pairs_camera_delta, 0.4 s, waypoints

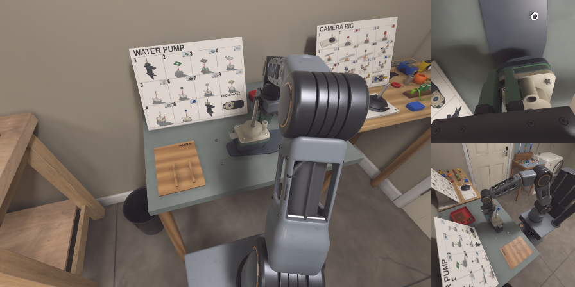R 172 -86 734, -2 68 73, 28 71 -65, 9. Base. Head -14 49. Camera 590, 0 -66 -75

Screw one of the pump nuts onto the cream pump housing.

position x=-1 y=-1 z=+0 rotation rx=+0.0 ry=+0.3 rz=+0.4 grip=+15 | base forward=+0 left=+0 turn_left=+0.0
